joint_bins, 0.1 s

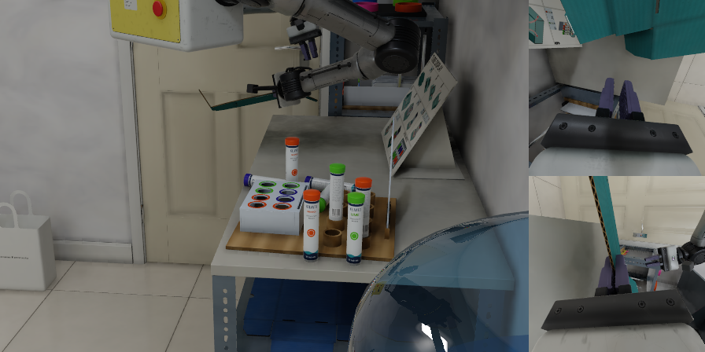R joints 63 31 -116 118 -37 -39 2, 394 31 1047, 51 80 -32, 5 34 94, 2. L joints 67 26 -68 65 84 -77 -119, 654 142 1103, 2 -38 -93, -46 82 -35, 13. Torso joints 540. Base. Camera -1097 -1389 1528, 67 66 -34, 70 -71 0

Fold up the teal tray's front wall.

128 128 128 128 128 128 128 1 126 129 129 139 126 131 145 25 128 128 128 128
